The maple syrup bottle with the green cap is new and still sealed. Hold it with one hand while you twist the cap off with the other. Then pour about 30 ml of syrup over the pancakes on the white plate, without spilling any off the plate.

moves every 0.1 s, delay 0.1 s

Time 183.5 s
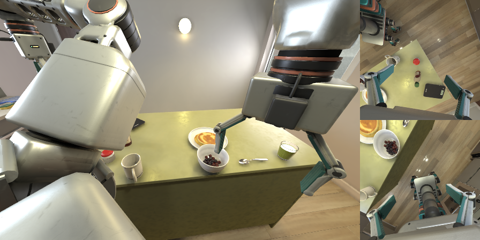C530 R540551292500600500580500440144e609496243 L384533359500600500420500560144e463486337

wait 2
L499501500499500500500
L499502499498501501500
L497504499497502501500
L496506498495503502500e499510509
L494508498493503502500e498514513
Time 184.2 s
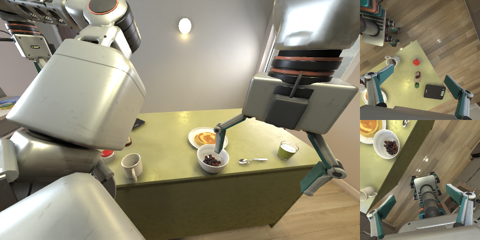C530 R540551292500600500580500440144e609496243 L384533359499600498420501561144e463487338

L493509497491504503500e498518516
L491510496490504503500e497520517
L490511495488505503500e496523518
L488513493486505503500e494526520
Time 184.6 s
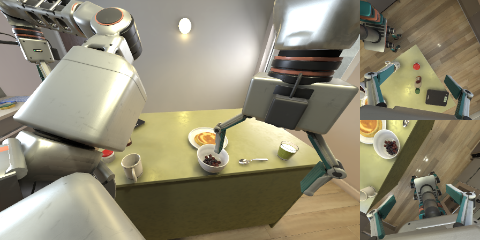C530 R540551292500600500580500440144e609496243 L381536358496599488423504564144e462494343

L487514493484506503500e494529521
L485514492483507504500e493532522
L484513490481507504500e491536523
L482512488480507503500e489540523
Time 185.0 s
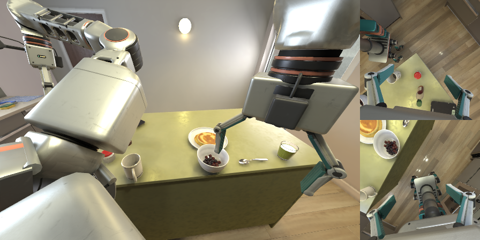C530 R540551292500600500580500440144e609496243 L377541355491595472427513567144e460503350

L481511487478507503500e487543523
L479511486477507502500e484546522
L478509485476506502500e482548520
L477506483474505502500e479551518
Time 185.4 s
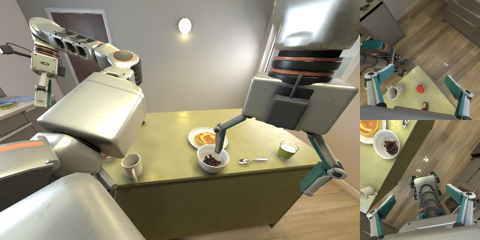C530 R540551292500600500580500440144e609496243 L371544351485586450432528568144e455518357

L477503482473504502500e476551516
L476500481472504501500e475555513
L476497481471503500500e472553510
L476493480471502499500e467555507
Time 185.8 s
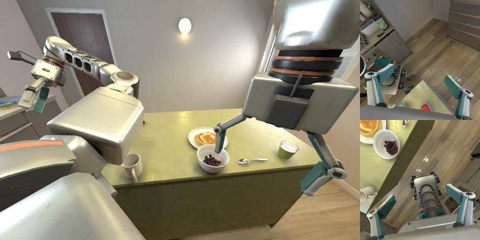C530 R540551292500600500580500440144e609495243 L364545345481567428435546560144e447534362

L477490480470500499500e465554503
L477486481470498499500e461552499
L478482482469497499500e459549496
L480477483470495499500e457548491
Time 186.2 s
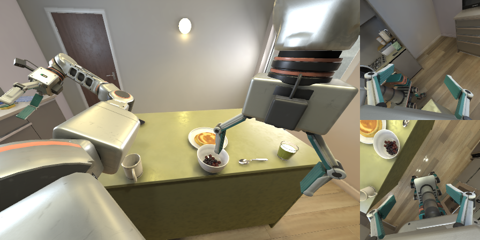C530 R540551292500600500580500440144e609496243 L357543340482543412436563544144e438548362

L482474485470493499500e455543488
L484470487471491499500e453540483
L487467490471490499500e451535481
L489464492472488500500e451531477
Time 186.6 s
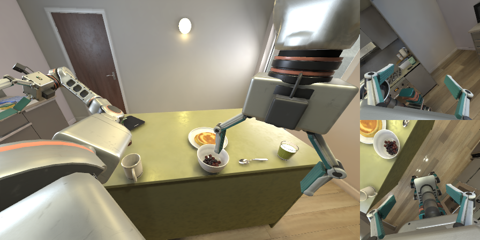C530 R540551292500600500580500440144e609496243 L350534334490508401435575513144e420565357

L493462495473487500500e451525476
L496461499474485501500e451518474
L499459502475484502500e452512473
L503458506476483503500e452507472
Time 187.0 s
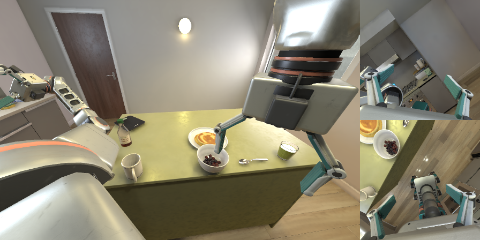C530 R540551292500600500580500440144e609496243 L348523333502481402435575484144e408571351

L508457511478482504500e456501472
L515458518478482504500e461500474
L524461528478480505500e468497477
L535467540477479506500e473499479
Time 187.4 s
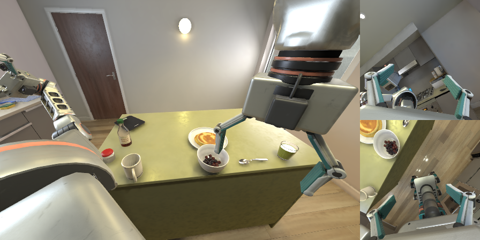C530 R540551292500600500580500440144e609496243 L350510336521458412439565454144e394572343

L543476550477477507500e477501481
L549486557478476509500e481502483
L551497560480476511500e484502484
L551507562482476513500e486500485
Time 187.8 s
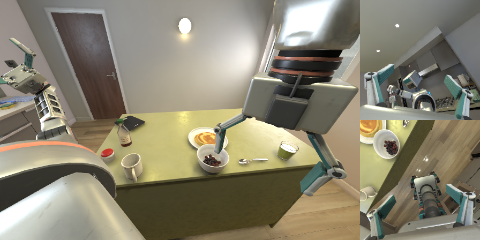C530 R540551292500600500580500440144e609496243 L364500352547439436452543423144e385572335

L550517561484476514500e485500485
L547526559486476516500e486499486
L543534555488478517500e487499486
L539540551490479519500e488497488
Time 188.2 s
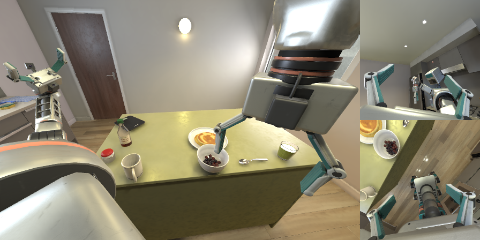C530 R540551292500600500580500440144e609496243 L380506372569439463469522407144e381572331

L535545546492481519500e488497489
L530548542493483520500e489494491
L525551537494485520500e490494492
L521552532495487520500e491494492
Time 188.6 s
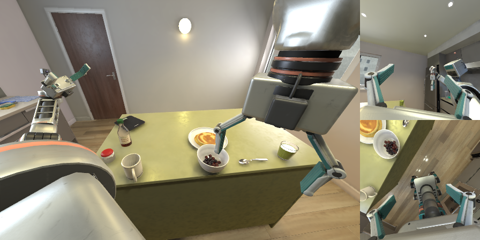C530 R540551292500600500580500440144e609496243 L390518385585450482484509402144e378571328

L518552527497488520500e492495492
L514551523497490519500e493495493
L511549519498492518500e494494494
L507547516498493517500e494494495
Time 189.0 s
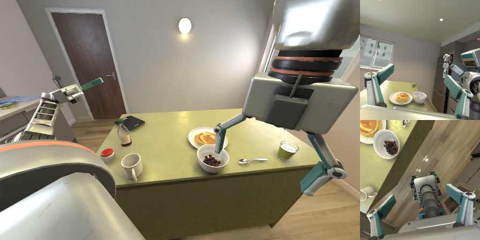C530 R540551292500600500580500440144e609496243 L396534395595469496497502400144e375570326

L505543512499495516500
L503539510499496514500
L502535507499497513500
L501531506499497511500
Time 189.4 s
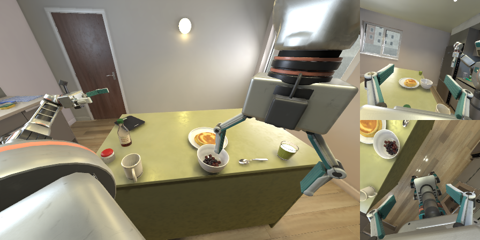C530 R540551292500600500580500440144e609496243 L398548399599486503503501400144e374568324

L500526504499498509500
L500520502500498507500
L500515501500499506500
L500509501
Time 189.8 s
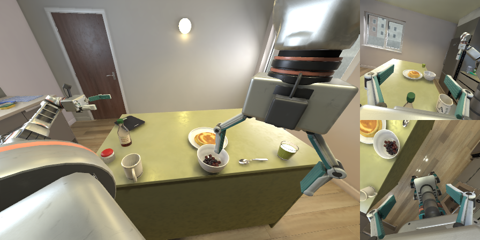C530 R540551292500600500580500440144e609496243 L398558401600497506506500400144e373567323

hold
hold
hold
hold
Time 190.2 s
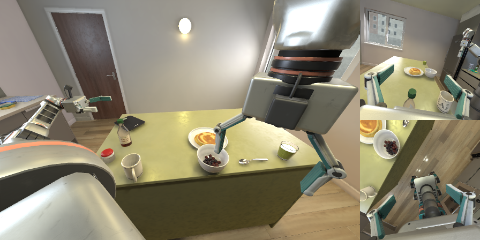C530 R540551292500600500580500440144e609496243 L398560401600500506506500400144e373567323

L499506500499499502496
L498514500499499504500
L496529500499498508500
L495542499499497513500
L494555499498495517500
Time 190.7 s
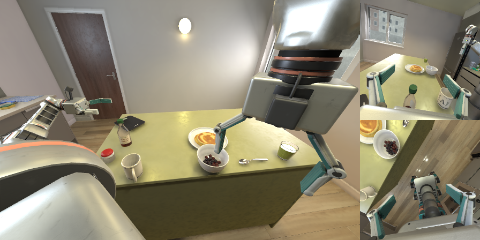C530 R540551292500600500580500440144e609496243 L397567401599507508508500400140e372568322

L493563499498495519500
L492567499497494520500
L492568499497494521500
L492565499498494520500
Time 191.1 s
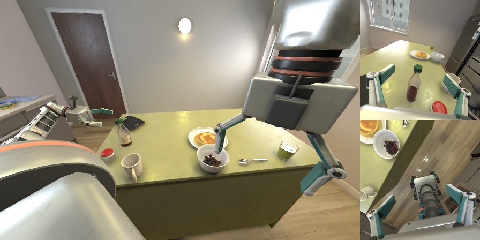C530 R540551292500600500580500440144e609496243 L395588401595528513514499401140e370573316

L492559499498495518500
L493546500499496514500
L495532500499497511500
L498518500
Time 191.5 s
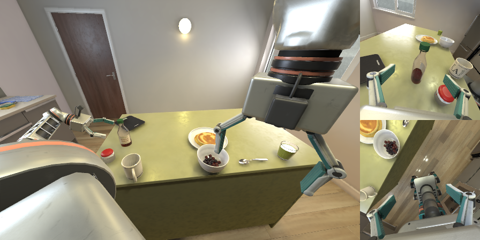C530 R540551292500600500580500440144e609496243 L393603400589543517519500402140e370577313

hold
L500503500
hold
hold
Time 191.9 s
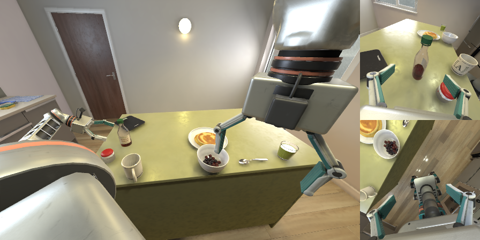C530 R540551292500600500580500440144e609496243 L393606400587547518520500402140e369578311

hold
L503501500
L508503501
L517507503
L525511505
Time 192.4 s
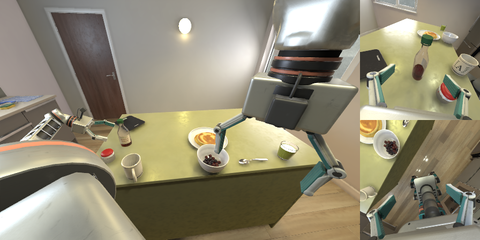C530 R540551292500600500580500440144e609496243 L395607401587547518520500402140e370579311

L533515506
L537517506
L538518506e512525499
L535516506e512523500
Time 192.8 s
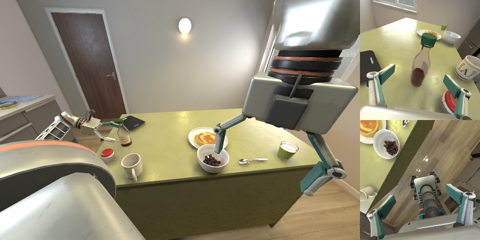C530 R540551292500600500580500440144e609495243 L406612403587547517519500402140e372586310

L527512505
L519508503
L510504502
hold
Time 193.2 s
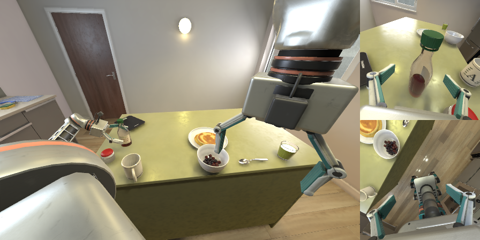C530 R540551292500600500580500440144e609495243 L413615404587547517520500402140e375590311

hold
L500500500500500500460
L500500500500500500460
L500500500500500500460
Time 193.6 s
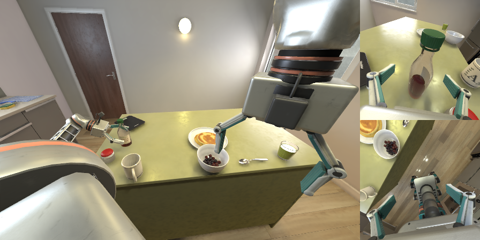C530 R540551292500600500580500440144e609495243 L414616404587547517520500402136e375591311

L500500500500500500460
L500500500500500500460
L500500500500500500460
L500500500500500500460
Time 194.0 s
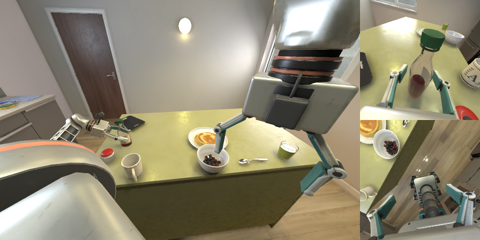C530 R540551292500600500580500440144e609495243 L414616404587547517520500402057e375591311

L500500500500500500460
L500500500500500500490
L500500500500500500490
L500500500500500500490
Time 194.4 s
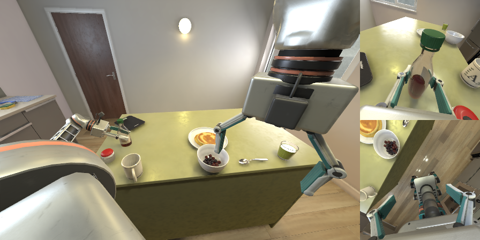C530 R540551292500600500580500440144e609495243 L414616404587547517520500402051e375591311

hold
hold
hold
hold
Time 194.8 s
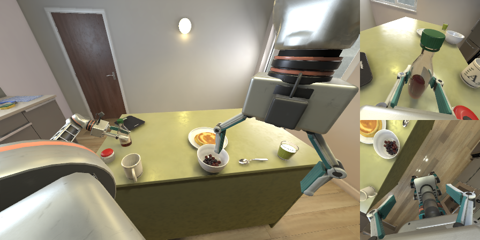C530 R540551292500600500580500440144e609495243 L414616404587547517520500402051e375591311

L500497500
L500492500
L500482500
L500472500
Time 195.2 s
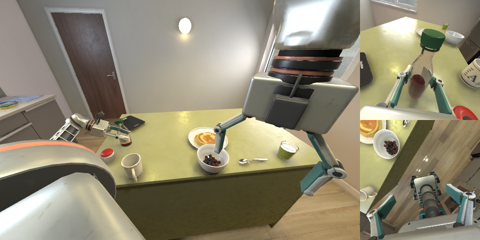C530 R540551291500600500580500440144e609495243 L414614404587547517520500402051e375590310

L500466499
L500465500
L500471500
L500478500
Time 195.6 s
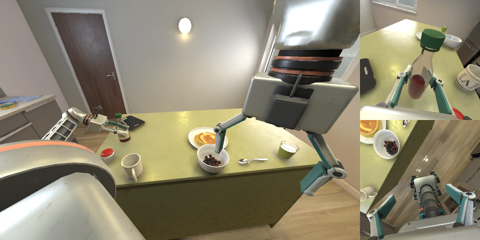C530 R540551292500600500580500440144e609495243 L414604404586547517520500402051e373587311

hold
hold
hold
hold
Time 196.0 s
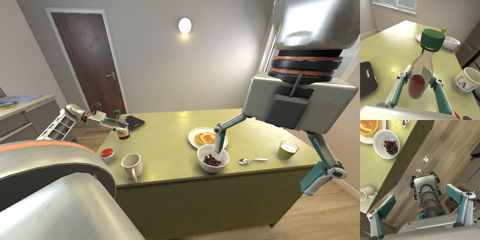C530 R540551292500600500580500440144e609495243 L414601404587547517520500402051e373586311

R500499501500504500460 L504497498
R500498503501509500460 L509496496501501501500
R501496506502519500460 L519494493502503501500e503508498
R501495509503530500500 L528491489503505502500e504510498
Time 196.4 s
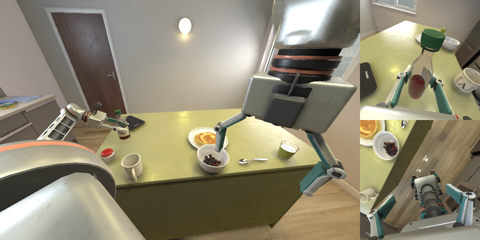C530 R540550292500600500575500434129e609495243 L416600403586548517519501402051e373587311

R502493513504542500460 L540488485504507502500
R502491517506552501460 L549485481505509503500
R502489519507559502467 L556483478506510503500
R502488520507563503500 L560482477506511504500
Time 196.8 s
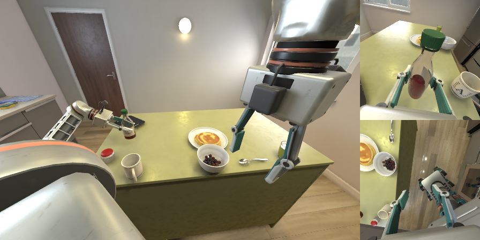C530 R541548297501600506532505405055e607494243 L430596398586550512510506401051e375590310

R502488521507565505500 L562481476507511503500
R502488521508565506500 L563481476507512503500e510504511
R502489521508565507500 L563481476507512502500e511503514
R502489520508564508500 L563481476506512502500e512500518
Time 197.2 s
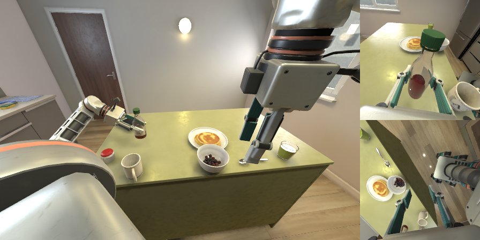C530 R541544304502599513461512409056e605493244 L451591391585553505497514401051e377591313

R502489520508564509500e497503505 L562481476506511502500
R502488521508564510500e497504506 L562481476506511502500
R502488521509564511500 L562480476507511502500
R502488521509564513500 L562480476507512502500
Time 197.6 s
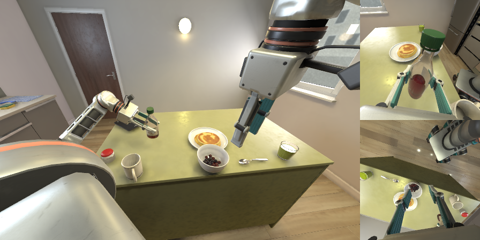C530 R542541310503598519415512449055e604494245 L468586384584555499486519403051e380591318

R502489520509564514500 L562481476506512502500
R502489521509564515500 L562481476506512501500e518482533
R503488521509563516500 L562481477506511501500e524483535
R502488521509563517500 L562481477506511501500e530486536
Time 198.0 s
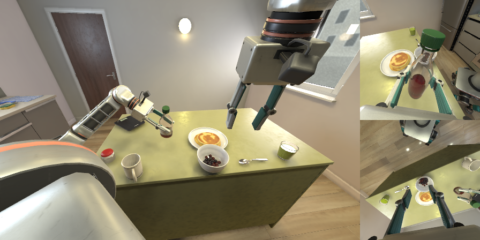C530 R542537317504597526402499518055e603495247 L488580376581558491472525407051e384585328

R502488520510563518500 L562480477506511501500e537489537
R502489520510562519500 L562480477506512500500e545493537
R502489521510562520500 L562480477506512500500e552498536
R503488521510561521500 L562480478506512499500
